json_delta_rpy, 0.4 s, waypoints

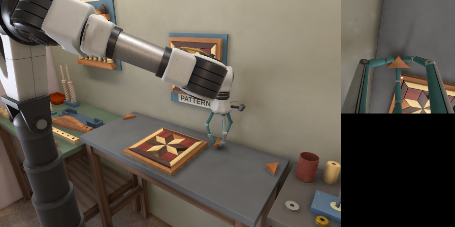R 575 -381 30, 0 0 -100, -96 28 0, 29, tips 0 -20 199, 18 10 199, -18 11 199. Base. Camera -253 -787 563, 71 58 -40, 62 -78 -4

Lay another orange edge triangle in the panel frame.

{"arm": {"position": {"x": -79.9, "y": 136.5, "z": 33.1}, "rotation": {"roll": 0.1, "pitch": 0.2, "yaw": -6.8}, "grip": 0.08, "thumb": {"thumb_x": 0.0, "thumb_y": 4.1, "thumb_z": -0.9}, "index": {"index_x": -5.7, "index_y": -3.1, "index_z": -1.4}, "middle": {"middle_x": 6.0, "middle_y": -3.5, "middle_z": -1.5}}, "base": {"forward": 0.0, "left": -0.1, "turn_left": 0.0}}
